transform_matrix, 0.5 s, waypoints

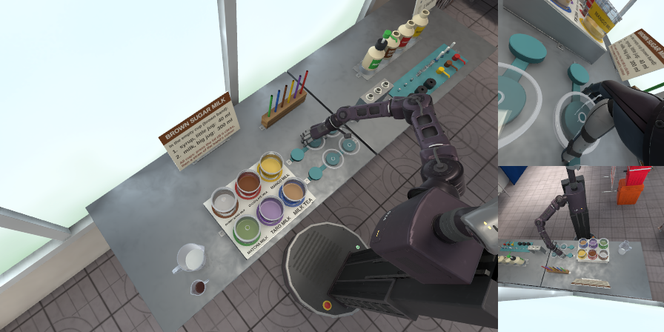R 438 -322 22, -1 0 -100, 65 76 -1, 81, tips 6 -14 101, 20 91 103, 2 92 101, -13 88 101, -24 96 80. Base. Camera 362 353 1186, 20 -32 -93, -82 -57 2
matrix: -0.762 0.648 -0.005 0.438 0.648 0.762 -0.005 -0.322 0.001 -0.007 -1.000 0.022; gripper: 0.081; thumb: 0.006 -0.014 0.101; index: 0.020 0.091 0.103; middle: 0.002 0.092 0.101; ring: -0.013 0.088 0.101; little: -0.024 0.096 0.080
base: 0.000 0.000 0.000

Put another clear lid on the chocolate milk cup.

matrix: -0.763 0.647 -0.004 0.439 0.647 0.763 -0.003 -0.319 0.001 -0.005 -1.000 0.063; gripper: 0.078; thumb: 0.006 -0.001 0.105; index: 0.020 0.087 0.104; middle: 0.002 0.088 0.102; ring: -0.013 0.083 0.102; little: -0.023 0.096 0.080
